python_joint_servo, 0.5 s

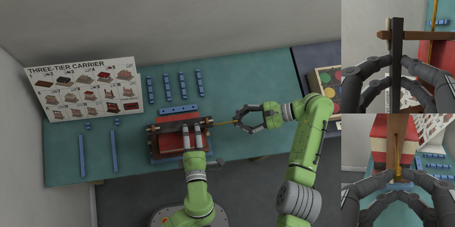R joints 29 -9 77 21 114 -143 33, 489 -198 196, 7 87 -49, 99 0 14, 6, tips 18 -11 145, 18 11 145, -18 4 146, -18 -5 145. L joints -53 -51 64 92 -40 -68 80, 468 -20 270, 96 -7 -29, -29 0 -96, 7, tips 18 9 146, 18 -14 146, -18 -15 145, -18 8 146. Torso joints 775. Base. Camera 268 67 1235, 26 -3 -96, -14 -99 -1
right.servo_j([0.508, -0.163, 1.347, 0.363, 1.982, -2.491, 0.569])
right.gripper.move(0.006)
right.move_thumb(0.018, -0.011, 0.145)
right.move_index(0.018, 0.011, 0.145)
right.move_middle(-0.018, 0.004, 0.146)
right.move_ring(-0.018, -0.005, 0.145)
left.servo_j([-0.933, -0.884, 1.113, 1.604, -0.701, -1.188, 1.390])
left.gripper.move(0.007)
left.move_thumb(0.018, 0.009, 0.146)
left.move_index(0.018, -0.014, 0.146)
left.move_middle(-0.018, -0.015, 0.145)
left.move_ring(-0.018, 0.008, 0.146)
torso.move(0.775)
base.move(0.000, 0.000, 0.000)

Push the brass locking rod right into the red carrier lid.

right.servo_j([0.416, -0.291, 1.392, 0.470, 1.916, -2.366, 0.551])
right.gripper.move(0.000)
right.move_thumb(0.018, 0.010, 0.134)
right.move_index(0.018, -0.020, 0.127)
right.move_middle(-0.018, -0.026, 0.125)
right.move_ring(-0.018, 0.024, 0.126)
left.servo_j([-0.937, -0.884, 1.115, 1.603, -0.695, -1.190, 1.390])
left.gripper.move(0.000)
left.move_thumb(0.018, -0.015, 0.132)
left.move_index(0.018, 0.018, 0.128)
left.move_middle(-0.018, 0.016, 0.128)
left.move_ring(-0.018, -0.020, 0.130)
